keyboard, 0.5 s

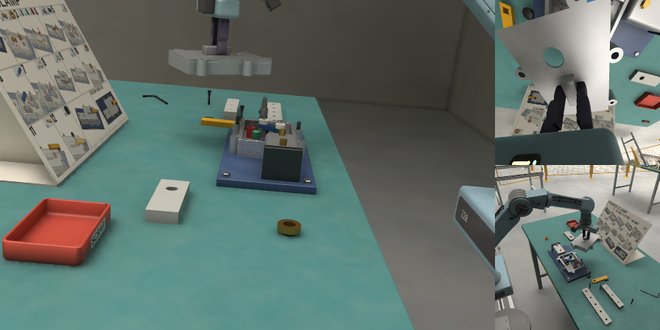R -39 121 1038, 0 100 0, 44 0 -90, 17. Base. Camera 317, 3 31 95, 100 -8 0

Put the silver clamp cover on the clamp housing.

> d80 r1 w2 q46 x10
